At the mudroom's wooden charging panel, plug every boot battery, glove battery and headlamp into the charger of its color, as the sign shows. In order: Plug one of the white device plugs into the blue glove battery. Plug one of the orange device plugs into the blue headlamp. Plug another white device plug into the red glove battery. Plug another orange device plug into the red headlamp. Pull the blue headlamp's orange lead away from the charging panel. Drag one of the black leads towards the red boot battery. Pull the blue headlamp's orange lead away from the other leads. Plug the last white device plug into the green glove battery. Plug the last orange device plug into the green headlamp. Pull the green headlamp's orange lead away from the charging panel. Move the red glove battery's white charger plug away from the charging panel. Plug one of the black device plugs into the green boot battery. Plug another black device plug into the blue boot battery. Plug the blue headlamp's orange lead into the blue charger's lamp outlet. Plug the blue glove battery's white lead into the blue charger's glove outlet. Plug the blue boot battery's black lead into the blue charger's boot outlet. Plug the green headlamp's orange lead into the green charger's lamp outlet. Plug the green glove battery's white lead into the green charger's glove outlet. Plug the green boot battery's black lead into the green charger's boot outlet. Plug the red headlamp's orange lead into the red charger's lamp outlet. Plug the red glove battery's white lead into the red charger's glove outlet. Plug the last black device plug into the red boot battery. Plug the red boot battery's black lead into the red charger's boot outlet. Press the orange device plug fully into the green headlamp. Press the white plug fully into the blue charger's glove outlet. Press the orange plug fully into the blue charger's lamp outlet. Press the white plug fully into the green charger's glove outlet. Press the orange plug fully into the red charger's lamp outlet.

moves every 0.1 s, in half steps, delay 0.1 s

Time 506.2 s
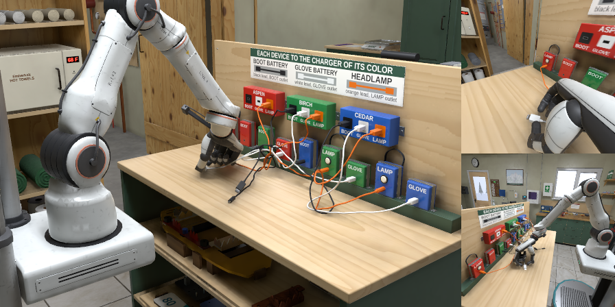C517 R477638662460589519541499591012t524543655i524591657m509561606r486557594l470555585e446507565

R499516497
hold
R499504497
Rt499506500i501495500
hold
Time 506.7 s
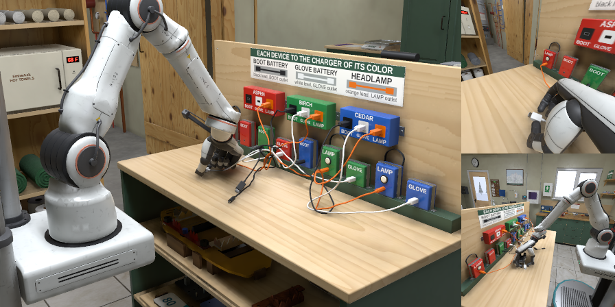C517 R478640662460589520541498591012t525543654i525591656m509561606r486557594l470555585e447508566

Ri501495500
Ri500495500
Ri500495500
Rt499497501i500499500
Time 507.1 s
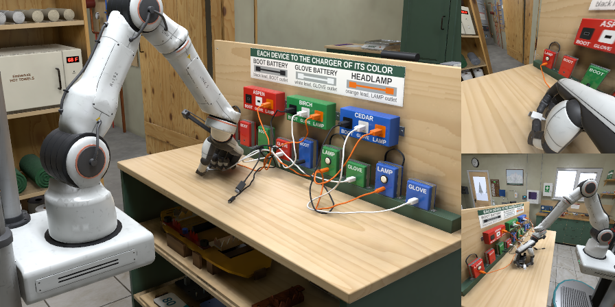C517 R478640662460589520541498591004t526547654i525584657m509561605r486557594l470555585e447508566

Rt499502499i500496498m500501498r500500498l500500499
Rt499505498i501494497m500500495r500500496l501500496
Rt499507498i501492497r500500496
Rm500500495r500500496l501501496
Rm500500496r500500496l501501496
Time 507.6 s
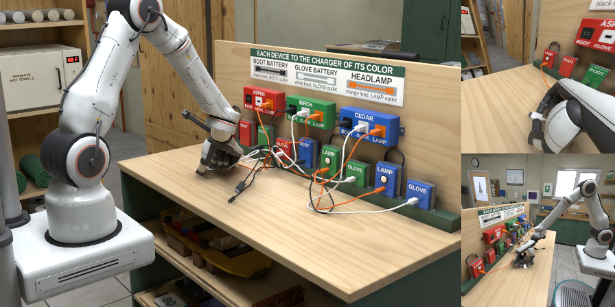C517 R477640661460589520541498591003t526548653i526582656m509561601r486557590l470555581e447508566

Rm500500496r500500496
Rm500500496r500501496l500501497
Rm500500496r500501496l500501497
Rm500500496r500501496l500501497
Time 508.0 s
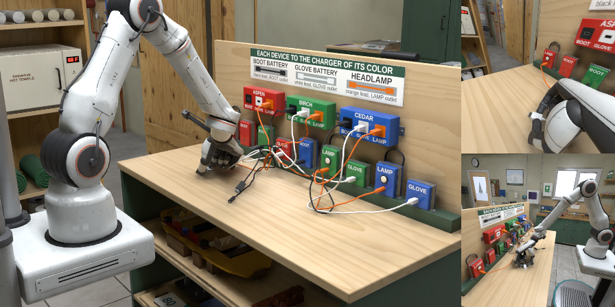C517 R477640661460589520541498591003t526548653i526582656m509562595r486557585l470557577e447508566

R498496499t500513495i502488494m500501497r499501497l500501498
R498486499t502520491i504481489m500502498r499502498
R498474496501502498500t502521491i504480489m500502498l500501499
R498462496499506497500t502516493i503484491m500501497r500502498l500501498
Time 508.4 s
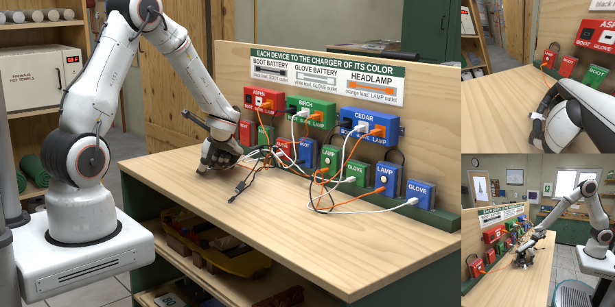C517 R477639662460590520541498591002t525549654i526582656m509563591r486559581l469558574e446507564

R499452497499514494500t501512495i502488493m500501497r500501497l500501497
R501448496498524489500r500502498l500501498
R502446497497530486500t502514494i503485492
R504446498499530487500t502517493i503483491m500500501l500500501
